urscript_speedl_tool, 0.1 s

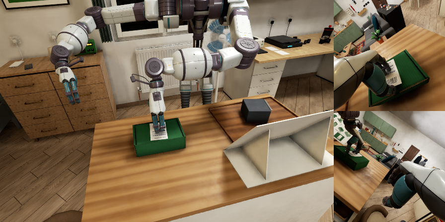R -480 458 792, 14 94 -31, 37 -34 -86, 50, tips 22 23 153, 30 93 155, 6 93 155. L -77 542 675, -3 99 10, -22 -11 97, 50, tips 21 -24 153, 30 -100 155, 6 -91 155. Base. Camera 640, -3 57 82, 100 5 0

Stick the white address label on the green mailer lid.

speedl(in_tool([0.000, 0.000, 0.000, 0.00, 0.00, 0.00]), a=5) # right
rq_move(148) # right
set_thumb([0.000, 0.000, 0.000]) # right
set_index([0.000, 0.000, 0.000]) # right
set_middle([0.000, 0.000, 0.000]) # right
speedl(in_tool([-0.002, 0.060, -0.002, 0.00, 0.00, 0.00]), a=5) # left
rq_move(157) # left
set_thumb([0.000, 0.000, 0.000]) # left
set_index([0.000, 0.018, 0.000]) # left
set_middle([0.000, 0.000, 0.000]) # left
set_base([0.000, 0.000, 0.00])
